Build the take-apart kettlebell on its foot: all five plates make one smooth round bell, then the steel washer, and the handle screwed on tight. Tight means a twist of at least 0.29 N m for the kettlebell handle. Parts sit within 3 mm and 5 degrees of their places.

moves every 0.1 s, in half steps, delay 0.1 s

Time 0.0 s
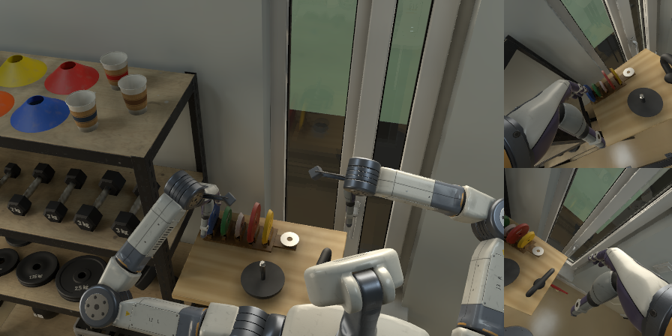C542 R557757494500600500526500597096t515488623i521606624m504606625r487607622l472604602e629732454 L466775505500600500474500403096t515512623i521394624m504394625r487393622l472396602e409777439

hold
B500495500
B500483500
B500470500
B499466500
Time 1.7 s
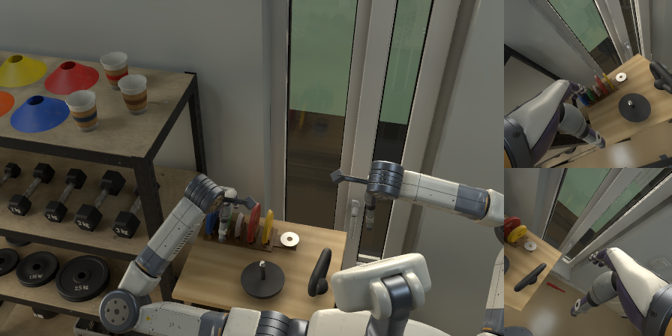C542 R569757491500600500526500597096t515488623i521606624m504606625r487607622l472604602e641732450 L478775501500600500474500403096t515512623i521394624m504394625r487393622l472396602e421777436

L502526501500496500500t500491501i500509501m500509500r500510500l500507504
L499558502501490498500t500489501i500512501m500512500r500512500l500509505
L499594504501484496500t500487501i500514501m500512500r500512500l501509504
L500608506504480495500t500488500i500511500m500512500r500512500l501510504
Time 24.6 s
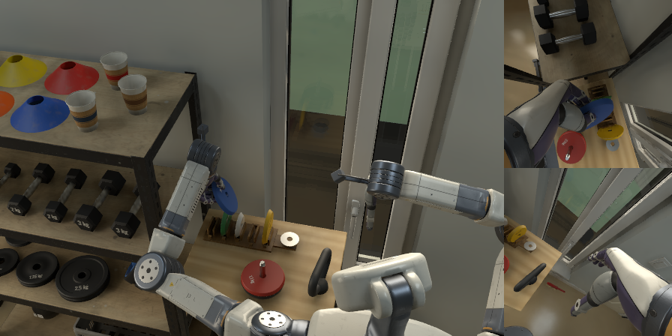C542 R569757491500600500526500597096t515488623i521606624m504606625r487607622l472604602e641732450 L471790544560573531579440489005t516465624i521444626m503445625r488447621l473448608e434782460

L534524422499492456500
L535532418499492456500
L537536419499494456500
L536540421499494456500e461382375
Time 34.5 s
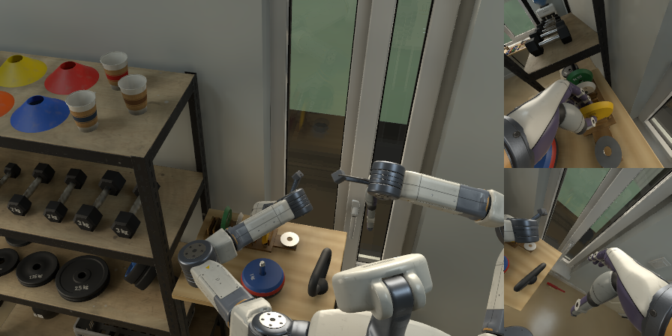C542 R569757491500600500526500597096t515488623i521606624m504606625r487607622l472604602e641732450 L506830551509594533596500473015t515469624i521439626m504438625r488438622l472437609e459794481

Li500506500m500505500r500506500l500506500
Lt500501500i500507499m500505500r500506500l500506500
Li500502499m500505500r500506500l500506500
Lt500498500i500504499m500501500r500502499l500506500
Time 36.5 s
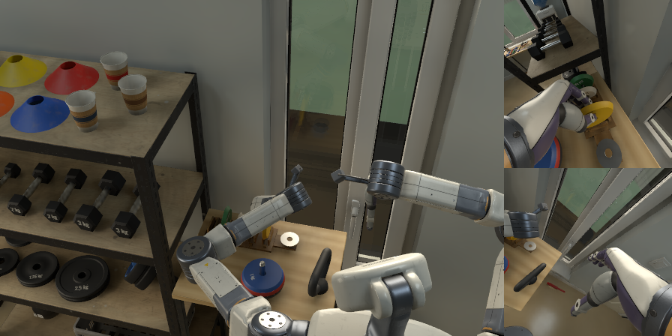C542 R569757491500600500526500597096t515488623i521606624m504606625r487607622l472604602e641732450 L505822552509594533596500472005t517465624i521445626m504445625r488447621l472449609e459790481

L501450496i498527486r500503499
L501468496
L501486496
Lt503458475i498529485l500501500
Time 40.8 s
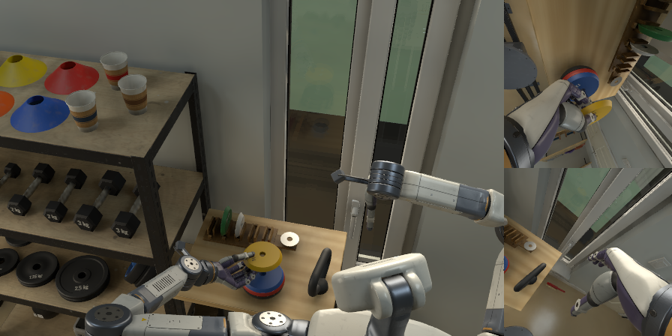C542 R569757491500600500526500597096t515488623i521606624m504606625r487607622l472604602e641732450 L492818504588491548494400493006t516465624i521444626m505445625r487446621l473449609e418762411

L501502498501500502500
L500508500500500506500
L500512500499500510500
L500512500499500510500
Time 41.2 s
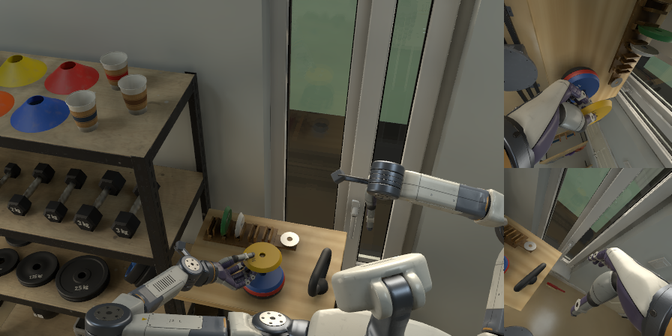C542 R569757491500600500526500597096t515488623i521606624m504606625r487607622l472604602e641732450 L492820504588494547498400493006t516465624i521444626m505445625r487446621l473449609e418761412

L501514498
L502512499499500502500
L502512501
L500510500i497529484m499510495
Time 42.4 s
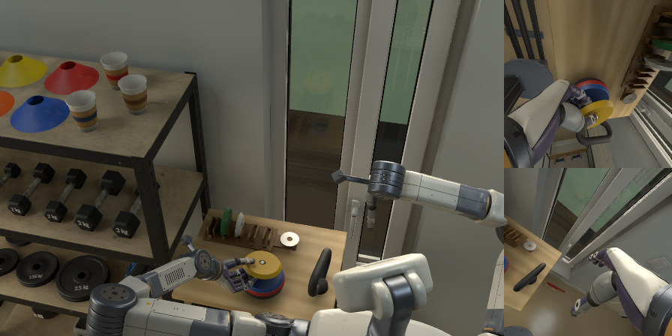C542 R569757491500600500526500597096t515488623i521606624m504606625r487607622l472604602e641732450 L491826503585525547523403511015t516470624i521439626m505440625r488442622l472444610e420752420

L488518497482500526500t499503500i500490498m499492500l501486499
L486514496489498518500i500499500r500496499l500497500
L486508492i500503501m499500500
L486506490499500504500t500498500i500503501m499500500r500501499l500503500
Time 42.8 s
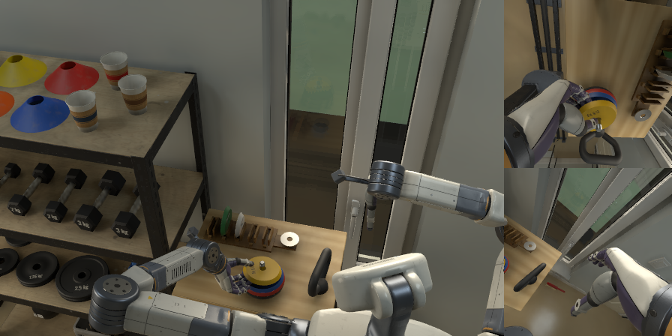C542 R569757491500600500526500597096t515488623i521606624m504606625r487607622l472604602e641732450 L488830502579543544538410521031t515474624i521428625m504429625r487430622l473428609e421752423

L486504490t500496499i500500499m500502499r500501500l500503500
L486502490t501488498i499504499m500505499r500501500
L480498488t501490498l500502500
L477496487r500501500l500500501
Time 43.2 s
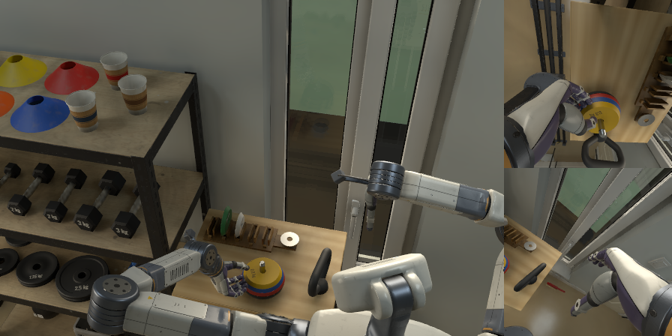C542 R569757491500600500526500597096t515488623i521606624m504606625r487607622l472604602e641732450 L485831500578544544539410521021t515467623i521431625m504431625r487430622l473431609e421750420

L482496491t499508501r500502500l500499500
L493498496t499509502m500501500
hold
hold
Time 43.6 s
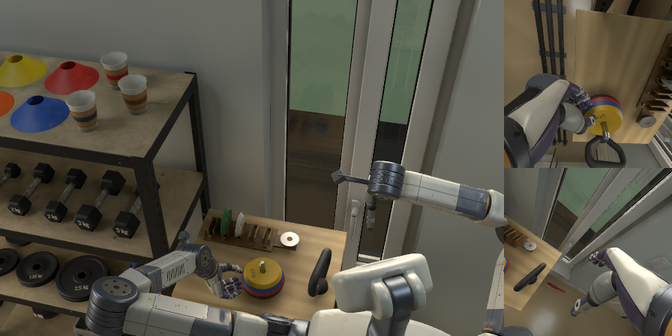C542 R569757491500600500526500597096t515488623i521606624m504606625r487607622l472604602e641732450 L482830499578544544539410521023t515471624i520433625m504433625r487432621l473431609e421748418

hold
hold
L500502500
hold
hold
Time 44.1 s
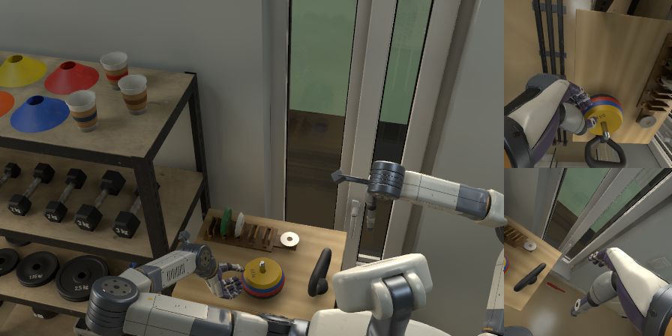C542 R569757491500600500526500597096t515488623i521606624m504606625r487607622l472604602e641732450 L482831499578544544539410521024t515472624i520433625m504434625r487433621l473431609e421748419

hold
L495490503502504509500t500499500i501499500m500499500r500501500l500501500
L492482506503508518500t501495499i500501500m500501500
L491472518505512526500t501500500
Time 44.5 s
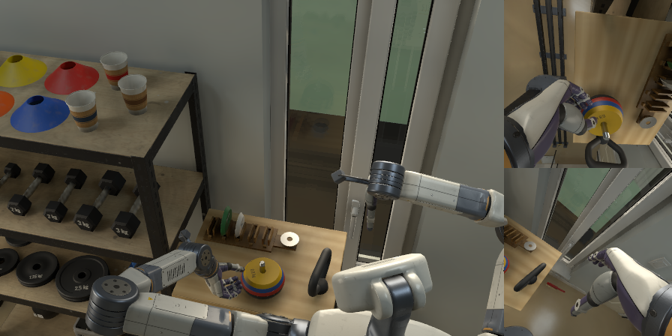C542 R569757491500600500526500597096t515488623i521606624m504606625r487607622l472604602e641732450 L481829500577548542544412519023t515471624i521433625m504433625r487433621l473431609e421747419

L491468533504514532500t500497499i500501500m500501500
L488464553505516536500t500503500
L486464567506516537500
L489468580507516535500
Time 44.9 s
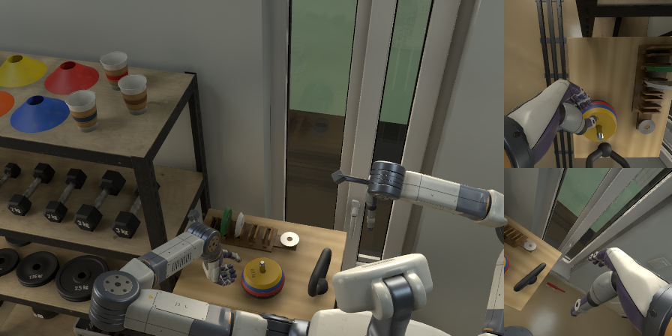C542 R569757491500600500526500597096t515488623i521606624m504606625r487607622l472604602e641732450 L479823508568564536565425511022t515472624i521434625m504434625r487433621l473431609e421752425

L490470589507516535500
L490472597506514537500
L489476601506514537500e547676610
L492480604507514535500e567638612
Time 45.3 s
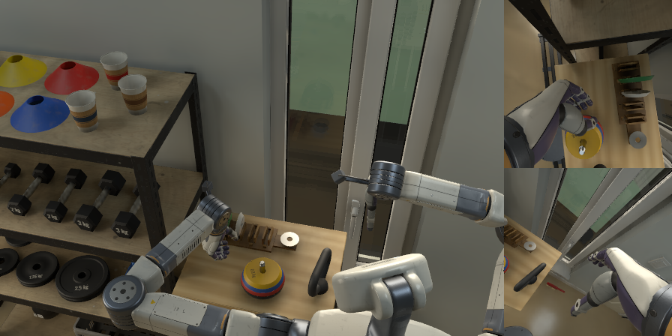C542 R569757491500600500526500597096t515488623i521606624m504606625r487607622l472604602e641732450 L476818526555577533582442500024t515473624i521434625m504434625r487434621l473431609e425782443

L497482603506516537500e573580605
L500488599506516537500
L501490596508516539500
L499496587508516539500
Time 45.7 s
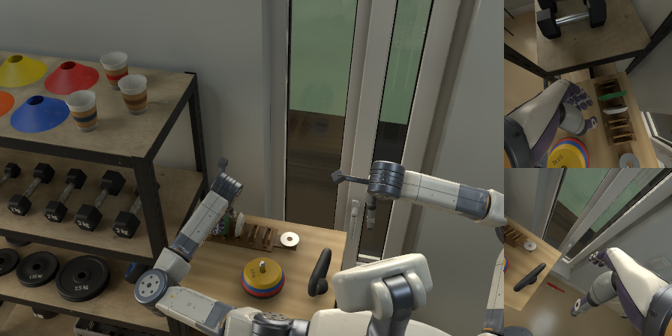C542 R569757491500600500526500597096t515488623i521606624m504606625r487607622l472604602e641732450 L474816545538587531592464489024t515473624i521434625m504434625r487434621l473431609e438794462

L499502579508516538500
L501508565506516537500
L503512549506516537500
L504516532508514533500
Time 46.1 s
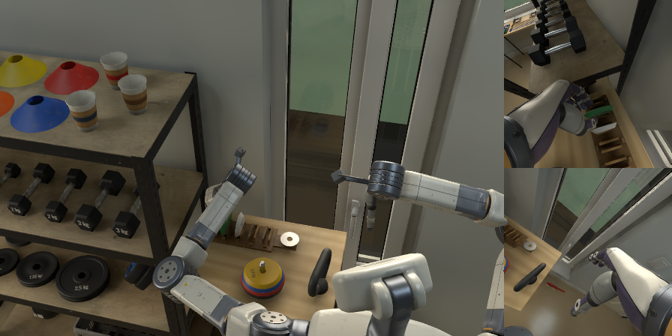C542 R569757491500600500526500597096t515488623i521606624m504606625r487607622l472604602e641732450 L473817558519593531597488478024t515473624i521434625m504434625r487434621l473431609e447795471

L502518517505512526500
hold
hold
L502500501502500501500
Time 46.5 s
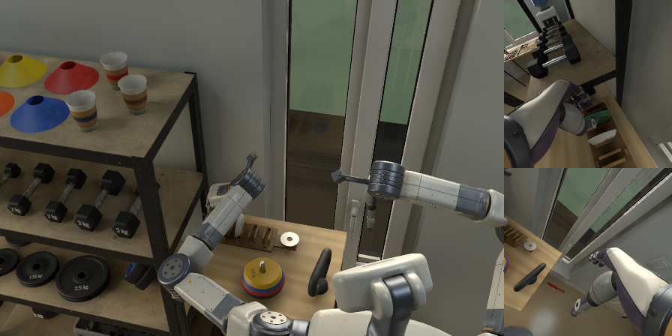C542 R569757491500600500526500597096t515488623i521606624m504606625r487607622l472604602e641732450 L473819561510594532596500473024t515473624i521434625m504434625r487434621l473431609e448795471

hold
hold
L500516500
L498532499
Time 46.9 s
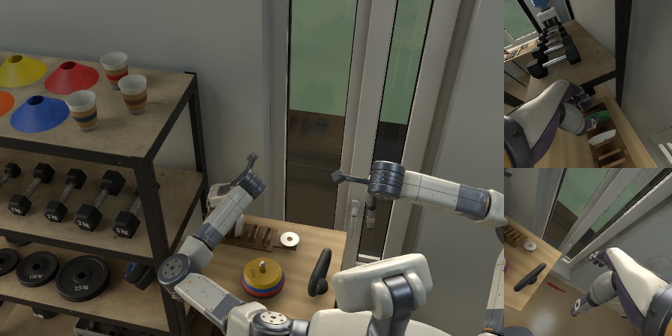C542 R569757491500600500526500597096t515488623i521606624m504606625r487607622l472604602e641732450 L473820561509594533596500473024t515473624i521434625m504434625r487434621l473431609e448796471

L498540499
L498538501
L498534499
L498532499e495504495
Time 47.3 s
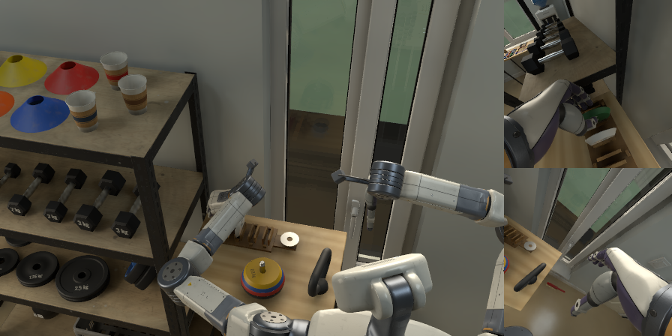C542 R569757491500600500526500597096t515488623i521606624m504606625r487607622l472604602e641732450 L473827561509594533596500473024t515473624i521434625m504434625r487434621l473431609e447799470

L498528499
L498526501
L498516501
hold
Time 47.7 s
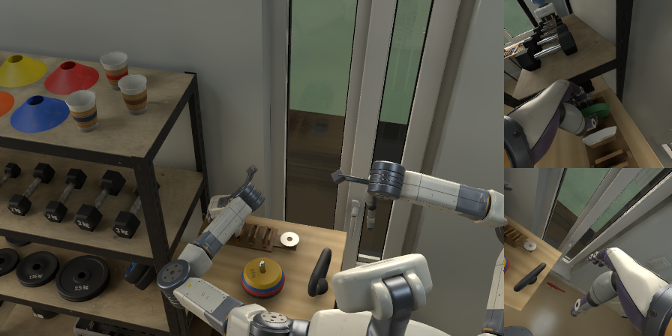C542 R569757491500600500526500597096t515488623i521606624m504606625r487607622l472604602e641732450 L472832561509594533596500473024t515473624i521434625m504434625r487434621l473431609e447799469

L500500500
Lt500497500i500503500m500504500r500505500l500505500
hold
Lt500497500m500504500r500505500
Lt500497500i500503500m500504500r500505500l500504500
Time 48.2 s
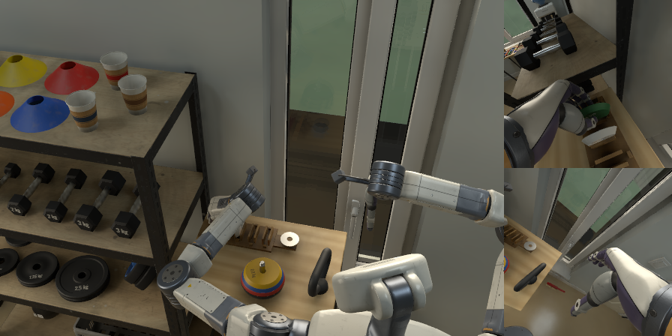C542 R569757491500600500526500597096t515488623i521606624m504606625r487607622l472604602e641732450 L472832561509594533596500473019t515471624i521436625m504437625r487437621l473435609e447799469

Li500503500m500504500r500505500l500504500
Lt500497500i500503500m500504500r500505500l500504500
Lt500497500i500503500m500504500r500505500l500504500
Li500503500m500504500r500501500l500504500
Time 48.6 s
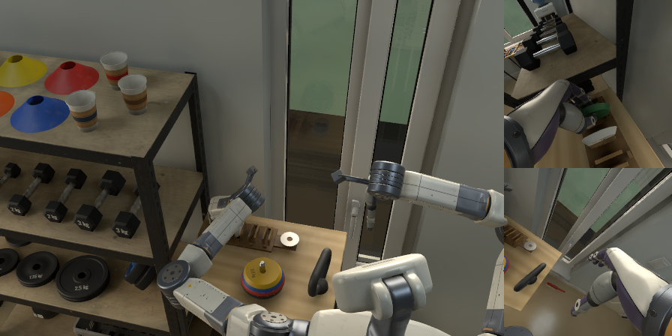C542 R569757491500600500526500597096t515488623i521606624m504606625r487607622l472604602e641732450 L472832561509594533596500473012t516468624i521439625m504442625r487443622l473440609e447799469

Lt499502500i500503500m501500500l500504500
Li500504500m500499500r500499499l500504500
L498500501l500504500
Li500504500
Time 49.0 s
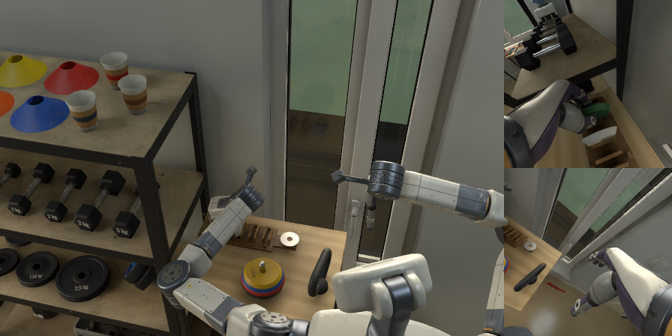C542 R569757491500600500526500597096t515488623i521606624m504606625r487607622l472604602e641732450 L472832561509594533596500473012t515469624i521443625m504442625r487443622l473445609e447799469

Lt501491498i500503499m500502499r500501500l500501500
L500494500t503474491i499510495m500507497r501502499
L500486500t504466485i499515492m501509495r501504499l500501500
L499476502t504467485i499518492m501509496l501502499
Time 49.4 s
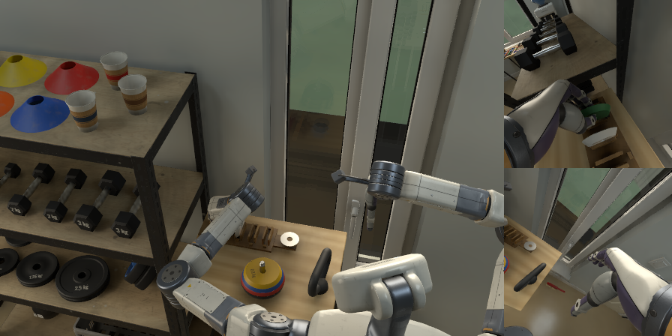C542 R569757491500600500526500597096t515488623i521606624m504606625r487607622l472604602e641732450 L472832561509594533596500473007t515466624i521444625m504444625r488443621l472445609e447799469

L500466500t505465482i499521490m501511495r500504499l501503499
L501458498t505462478i497523488m500512494r500505498
L499452496t504460478l501502499
L501444498t505459477i498526487m501514493r501506498l502503499
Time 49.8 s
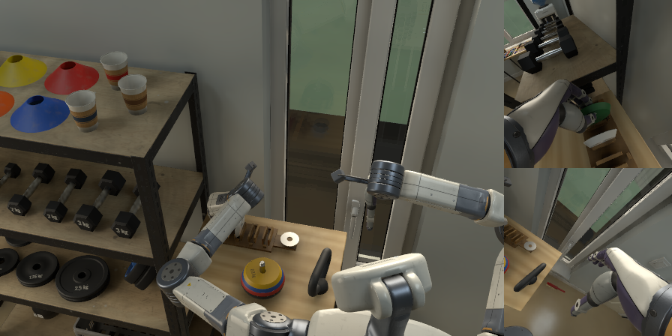C542 R569757491500600500526500597096t515488623i521606624m504606625r487607622l472604602e641732450 L472827561509594533596500473005t516464623i521444625m504444625r487445621l472447609e447797470

L501446498i498527486r501504498
L501464498
hold
hold
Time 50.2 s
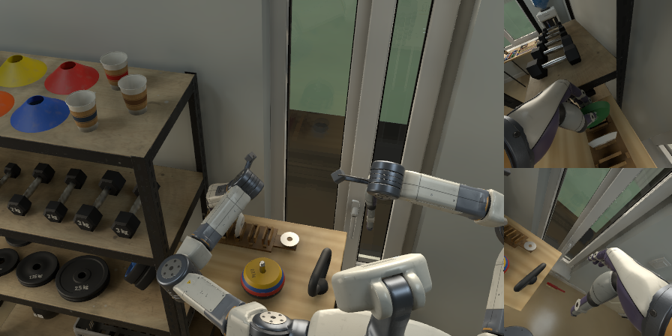C542 R569757491500600500526500597096t515488623i521606624m504606625r487607622l472604602e641732450 L472819561509594533596500473005t517464623i521443625m506445625r488446620l473449608e447795471

hold
L501480498498498491500
L500462494497494482500
L502448486493492471500
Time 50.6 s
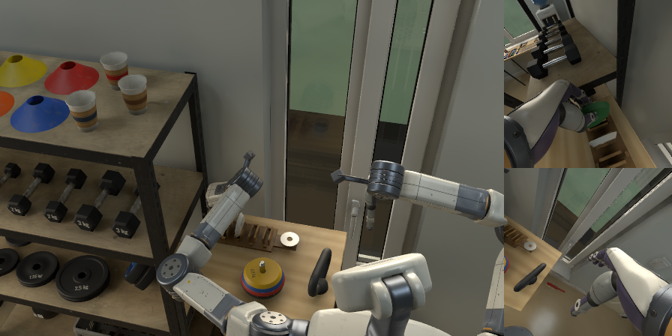C542 R569757491500600500526500597096t515488623i521606624m504606625r487607622l472604602e641732450 L472816561514594532596494474005t517464623i521443625m507445625r488446620l473449608e447794471

L505448474492490467500t502460477i498528485m498514493r500502499l502500500e490480497
L508452463492490462500
L510460455494490463500
L515470446494490461500e472494474
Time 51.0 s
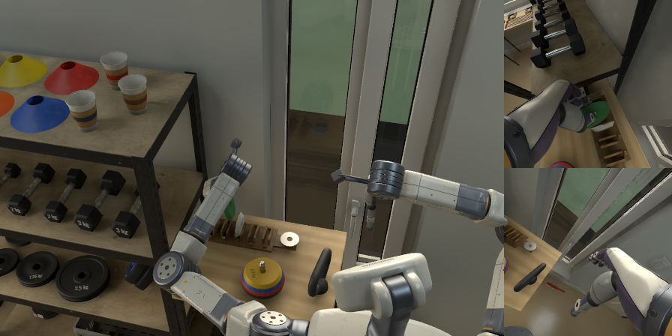C542 R569757491500600500526500597096t515488623i521606624m504606625r487607622l472604602e641732450 L474807555534589529594470482005t516464623i521443625m501445625r488446620l474448609e445792470

L516478440494490461500e461488462
L521486431495490459500e453484452
L522492427495490459500e448488440
L523502423497490460500
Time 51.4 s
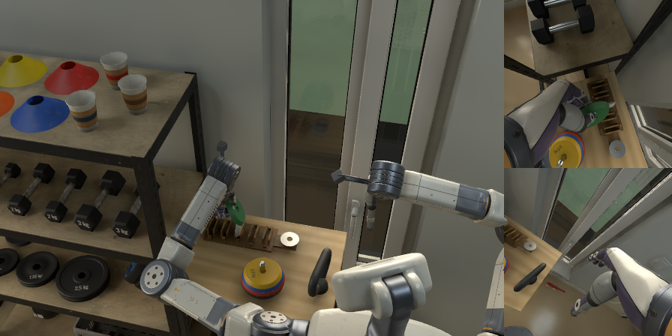C542 R569757491500600500526500597096t515488623i521606624m504606625r487607622l472604602e641732450 L479804542554578530584446489005t516464623i521443625m501445625r487446620l474448609e436790461

L524508421497490460500
L524512419498490460500t503460477r501502500l499500500
L524514419498492460500
L525518424498492460500e448342386
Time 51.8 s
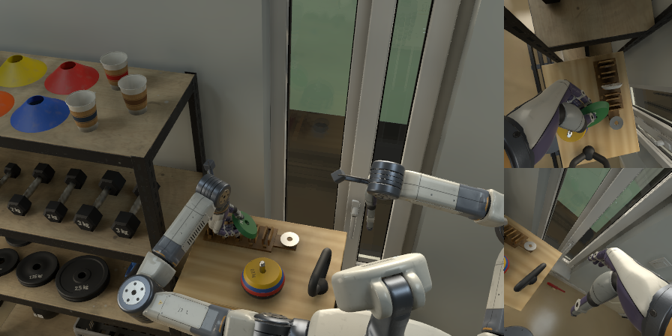C542 R569757491500600500526500597096t515488623i521606624m504606625r487607622l472604602e641732450 L484807527571562533567426495005t516464623i521443625m501445625r488446621l473448609e424780443

L526520426498492460500t502460477m504514492r500503499l500501500e473322395
L523522432500490461500e494348409
L520526435502490461500
L514528442503490459500
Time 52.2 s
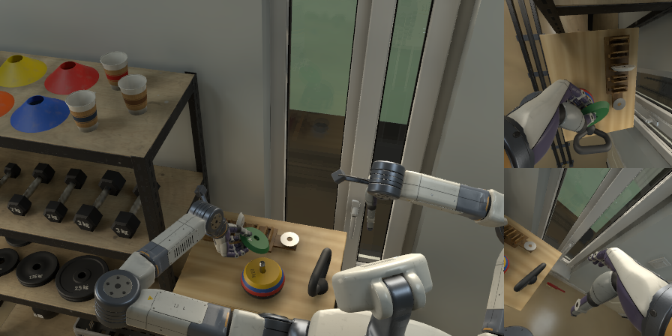C542 R569757491500600500526500597096t515488623i521606624m504606625r487607622l472604602e641732450 L490811514582543538547411499005t516464623i521443625m503445625r487446621l473448609e421752425

L512530447503490457500
L510530457505490458500
L509530467505490460500
L506524479505492466500
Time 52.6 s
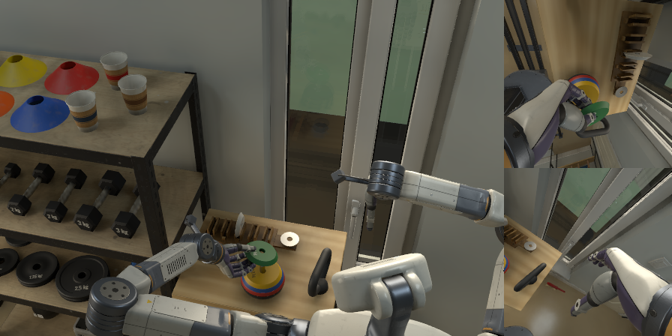C542 R569757491500600500526500597096t515488623i521606624m504606625r487607622l472604602e641732450 L492816506588518545521402498005t516464623i521443625m503445625r487446621l473448609e421750416

L503518488503494474500
L502508494502496484500
L501502498
hold
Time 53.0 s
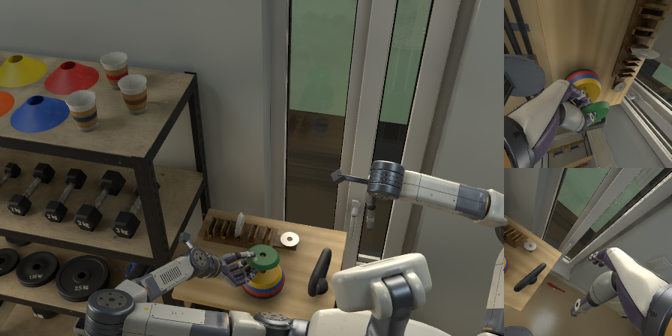C542 R569757491500600500526500597096t515488623i521606624m504606625r487607622l472604602e641732450 L493818504588506548509400497005t516464623i521443625m503445625r487446621l473448609e419753414

hold
hold
L500504500501502502500
L500508500500502506500t501460478i498528485l501502499
L499512502499502510500
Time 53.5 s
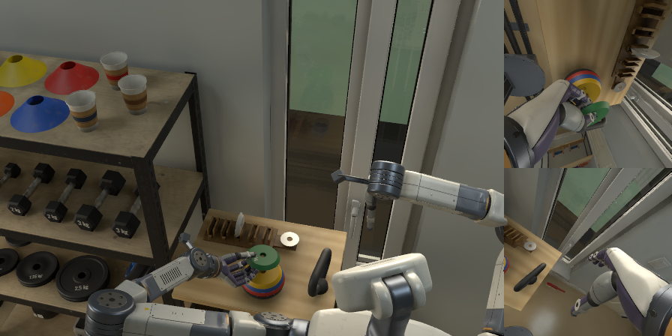C542 R569757491500600500526500597096t515488623i521606624m504606625r487607622l472604602e641732450 L493819504588507547510401497005t515464623i521443625m503445625r487446621l473449609e420753415

L499510502499500510500
L500512500
L501512498
L501512498
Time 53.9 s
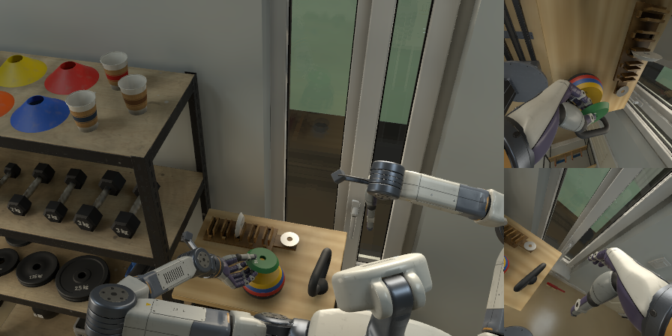C542 R569757491500600500526500597096t515488623i521606624m504606625r487607622l472604602e641732450 L492822505587513547516401497005t515465624i521444625m503445625r487446621l473449608e420752417

L500512500
L500514500
L500514500499500502500t500468485i498521490m501511494l501500500
L502504501489498509500t499488496i499507497m501504498r500501500l501500500e503494513
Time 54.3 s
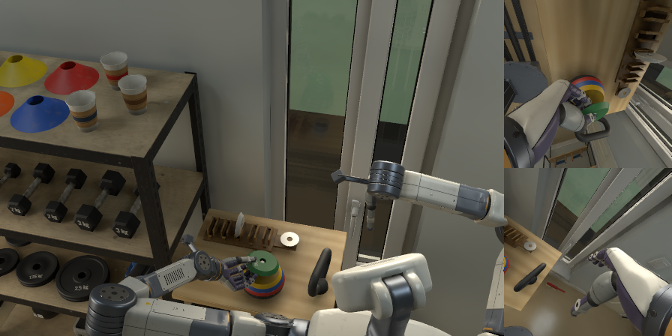C542 R569757491500600500526500597096t515488623i521606624m504606625r487607622l472604602e641732450 L492825505587513547516401497005t515465624i521444625m503445625r487446621l473449608e420753418

L504494501479496517500t500501500i500499500m500499500r500499500l500499500
L504492501471494523500t500503500i499496500m500497500r500497500l500498500
L502494501470494525500t500501500i500499500m500499500r500499500l500499500
L495502496477494523500t500502500i500499500m500498500r500498500l500498500
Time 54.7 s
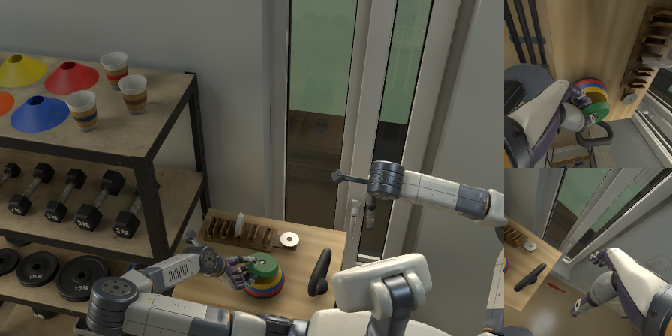C542 R569757491500600500526500597096t515488623i521606624m504606625r487607622l472604602e641732450 L493825505584530546528405511011t515468624i521441625m503443625r487444621l473447609e421751423

L486510492484496521500t500508500i500492500m500490500r500490500l499486500
L482512489490500514500t500507500i500491500l500484500
L484508491t500505500i500491499r500491500l500488500
L486506492t500501500m501497500r500495500l501494500
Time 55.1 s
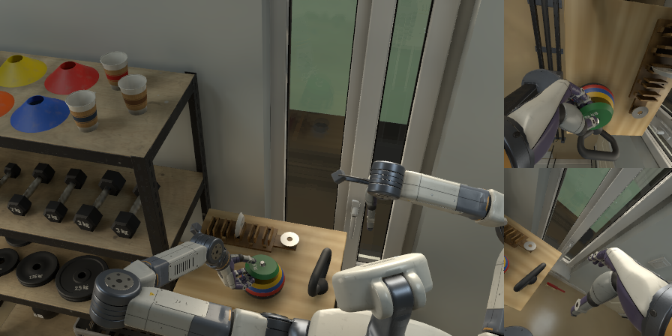C542 R569757491500600500526500597096t515488623i521606624m504606625r487607622l472604602e641732450 L490827503579544544538410521026t515474624i521433626m503433625r487434621l472433609e421750424

L488504492t500499500i499499500m501501500r500498500l500499500
L486502492i499501500r500501500
L482502491i500503500m500504499
L480498488t500499500i500503500m500506499
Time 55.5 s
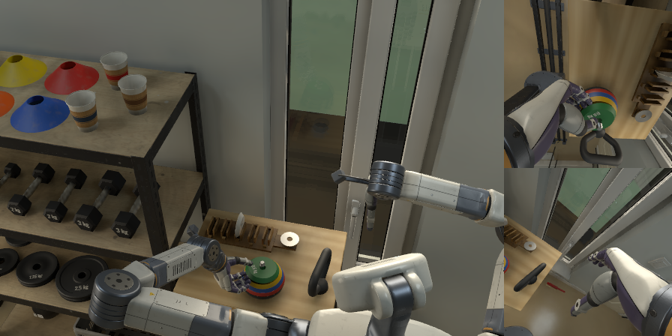C542 R569757491500600500526500597096t515488623i521606624m504606625r487607622l472604602e641732450 L487828502579544543539410521028t515474624i521431625m504431626r487431622l472431609e422748422

L480496488m500501500
L486496492
L493498496
hold
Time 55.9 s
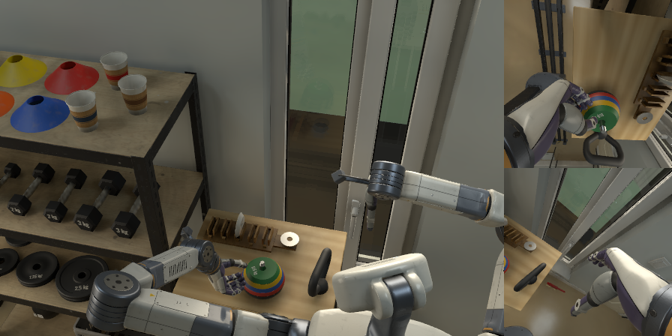C542 R569757491500600500526500597096t515488623i521606624m504606625r487607622l472604602e641732450 L484828500579544544538410521024t515473624i521433625m504434625r487433621l472431609e422745420

hold
hold
L498492501502502509500t500498500m500501500r500501500l500501500
L496484507503508518500t500493498i500503499m500502499
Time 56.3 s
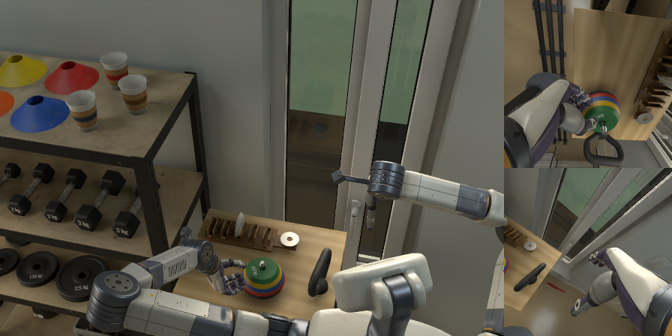C542 R569757491500600500526500597096t515488623i521606624m504606625r487607622l472604602e641732450 L484827500578545543540411521024t515473624i521434625m504434625r487433621l472431609e422745420

L495476517505512528500t500498500i500501500m500501500
L495472532506516533500t500501500
L495470548505516535500m500499501
L496474559505516535500e497544555
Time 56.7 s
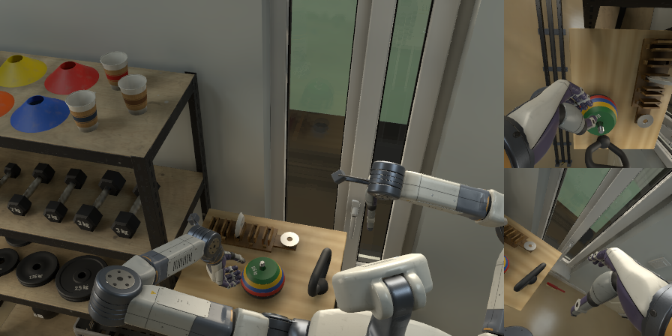C542 R569757491500600500526500597096t515488623i521606624m504606625r487607622l472604602e641732450 L482822505571559538559421513022t515471624i521435625m504434625r487433621l472432609e423746424

L500482554505510528500e496556553
L502488544504508522500e496562545
L503490536504506516500e496570536
L503492536505508514500e494620538
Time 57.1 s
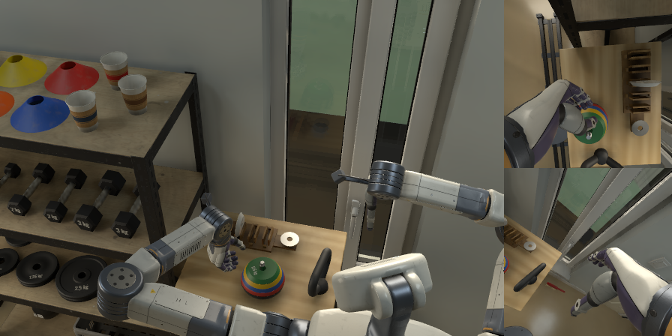C542 R569757491500600500526500597096t515488623i521606624m504606625r487607622l472604602e641732450 L482820514563569535572431507023t515472624i521434625m504434626r487433621l472432609e422758434

L501492535503506513500e508678546
L501494542502506515500e528680557
L499496548503506519500e546644567
L506492555504508522500
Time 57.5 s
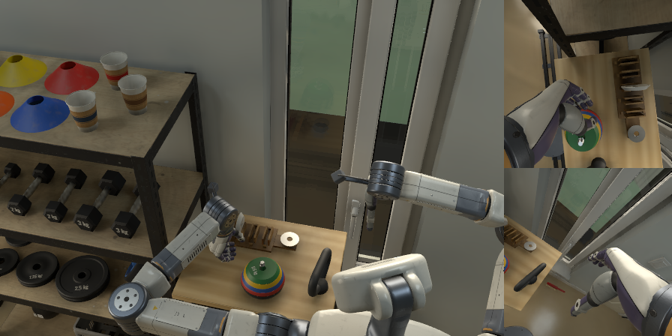C542 R569757491500600500526500597096t515488623i521606624m504606625r487607622l472604602e641732450 L481819522557575533579439502023t515472624i521434625m504434626r487434621l472432609e426789444

L510494561504510524500
L510494575505512528500
L511496588508514533500e559512580
L510498592506516537500e556496575
